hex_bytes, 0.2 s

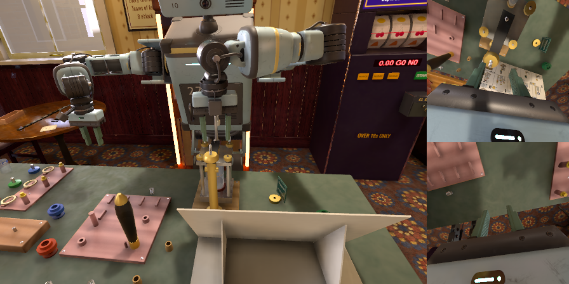R -466 384 759, 0 100 0, -99 0 13, 38. L -6 284 567, 0 100 0, 100 0 2, 53. Base. Camera 1346, -2 47 88, 100 5 0

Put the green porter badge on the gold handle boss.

800800800800800800A7986397684080781450E857800800800
